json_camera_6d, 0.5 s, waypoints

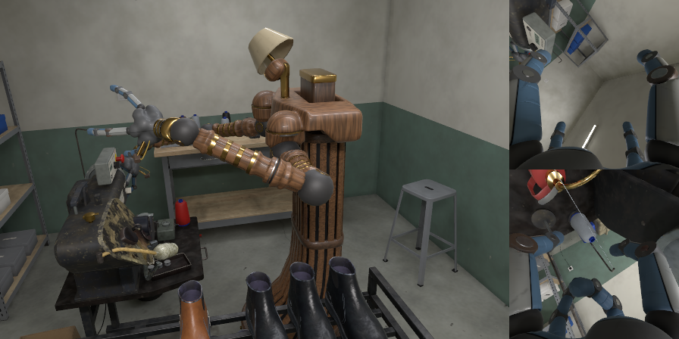R -720 94 2024, -53 83 -21, -55 -51 -66, 39, tips 0 -85 179, 52 0 179, 0 -26 113, -52 0 179. L -432 -154 1292, -82 -17 54, -56 35 -75, 195, tips 0 110 179, 110 0 179, 0 -110 179, -110 0 179. Base. Camera 1823, -4 -93 -36
{"right": {"position": [-0.720, 0.094, 2.024], "rotation": [0.652, 0.237, -0.720, -0.546, -0.513, -0.663], "gripper": 0.039, "thumb": [0.000, -0.085, 0.179], "index": [0.052, 0.000, 0.179], "middle": [0.000, -0.026, 0.113], "ring": [-0.052, 0.000, 0.179]}, "left": {"position": [-0.432, -0.154, 1.292], "rotation": [0.069, 0.921, 0.384, -0.563, 0.354, -0.747], "gripper": 0.195, "thumb": [0.000, 0.110, 0.179], "index": [0.110, 0.000, 0.179], "middle": [0.000, -0.110, 0.179], "ring": [-0.110, 0.000, 0.179]}, "base": [0.000, 0.000, 0.000]}

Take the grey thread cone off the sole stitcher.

{"right": {"position": [-0.824, 0.247, 1.994], "rotation": [0.646, 0.245, -0.723, -0.542, -0.520, -0.661], "gripper": 0.038, "thumb": [0.000, -0.085, 0.178], "index": [0.052, 0.000, 0.179], "middle": [0.000, -0.026, 0.113], "ring": [-0.053, 0.000, 0.179]}, "left": {"position": [-0.432, -0.153, 1.291], "rotation": [0.067, 0.920, 0.385, -0.564, 0.353, -0.746], "gripper": 0.195, "thumb": [0.000, 0.110, 0.179], "index": [0.110, 0.000, 0.179], "middle": [0.000, -0.110, 0.179], "ring": [-0.110, 0.000, 0.179]}, "base": [0.000, 0.000, 0.000]}
